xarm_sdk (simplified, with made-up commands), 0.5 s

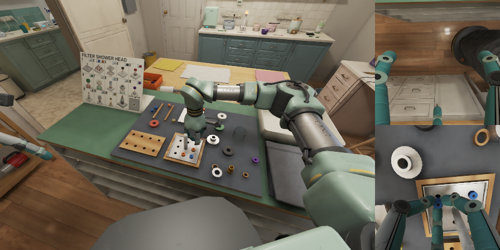R 491 -142 67, -4 -6 -100, -44 90 -4, 12, tips 0 -13 146, 13 8 146, -12 7 147. L 367 357 261, 0 0 -100, 0 -100 0, 142, tips 0 82 147, 71 -41 147, -71 -41 147. Base. Head -13 45. Camera 105 -16 555, 69 -16 -70, -22 -98 0
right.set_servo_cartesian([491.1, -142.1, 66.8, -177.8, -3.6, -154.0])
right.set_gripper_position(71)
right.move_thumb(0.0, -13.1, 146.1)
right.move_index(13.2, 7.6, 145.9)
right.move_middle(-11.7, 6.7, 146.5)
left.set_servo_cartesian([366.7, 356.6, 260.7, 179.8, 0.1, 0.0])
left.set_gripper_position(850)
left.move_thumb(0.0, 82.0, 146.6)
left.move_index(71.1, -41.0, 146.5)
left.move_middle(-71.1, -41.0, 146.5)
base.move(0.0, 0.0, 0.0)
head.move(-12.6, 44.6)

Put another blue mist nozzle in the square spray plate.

right.set_servo_cartesian([490.6, -141.8, 62.1, -178.3, -3.1, -154.2])
right.set_gripper_position(2)
right.move_thumb(0.0, -4.8, 141.8)
right.move_index(3.1, 2.1, 140.4)
right.move_middle(-0.6, 0.2, 140.1)
left.set_servo_cartesian([366.6, 356.3, 260.8, 179.9, 0.0, 0.0])
